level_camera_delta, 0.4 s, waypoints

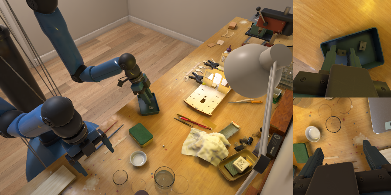R -172 574 285, 25 96 -9, -72 12 -68, 94. L -7 686 657, 39 91 -11, -28 0 -96, 29. Camera 709, -2 72 70, 100 2 0

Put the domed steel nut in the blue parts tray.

R500500500 L506458472500502500503
